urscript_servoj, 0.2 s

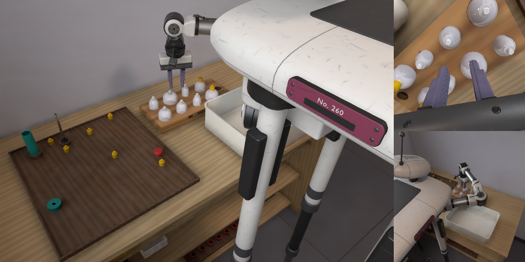R joints 61 95 -82 114 98 -95 -100, 683 -28 896, 0 0 -100, 44 90 -1, 31. Torso joints 566. Base. Camera -170 538 1528, 60 -47 -64, -61 -79 1
servoj([1.0630, 1.6658, -1.4365, 1.9911, 1.7131, -1.6596, -1.7409])
rq_move(184)
set_torso([0.566])
set_base([0.000, 0.000, 0.0000])

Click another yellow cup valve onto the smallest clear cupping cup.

servoj([0.9274, 1.6671, -1.4596, 1.9528, 1.7012, -1.6344, -1.5369])
set_torso([0.564])
